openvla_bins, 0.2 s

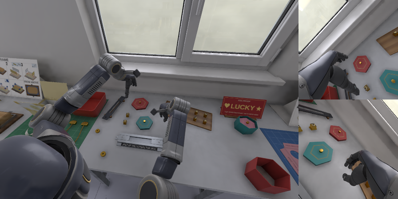R 87 110 683, 0 74 67, -21 -66 72, 22, tips 15 28 124, 24 64 125, 6 65 125, -10 40 66, -22 39 60. L -108 -56 669, 0 74 67, -30 64 -71, 96, tips 15 12 123, 21 -106 124, 4 -106 125, -13 -107 122, -28 -104 102. Base. Camera 606, 0 -74 -67

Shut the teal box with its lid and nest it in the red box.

91 128 131 127 116 117 57 128 128 128 128 128 128 128 128 128 128 128 128 128 128 128 128 128 128 128 128 128 255 128 128 128 128 128 128 128 128 128 128 128 128 128 128 128 128 128 128
